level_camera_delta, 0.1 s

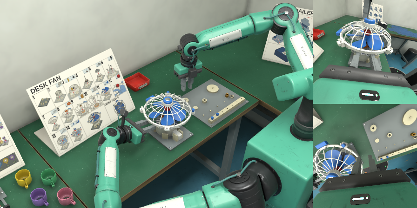R 143 999 1266, 0 100 -1, 87 0 49, 22. L -12 1067 1102, 72 26 65, 67 0 -74, 31. Base. Camera 1168, 1 65 76, 100 -1 0

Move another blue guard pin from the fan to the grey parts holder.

R454496505500537500500 L500500500500500500470 B500500500
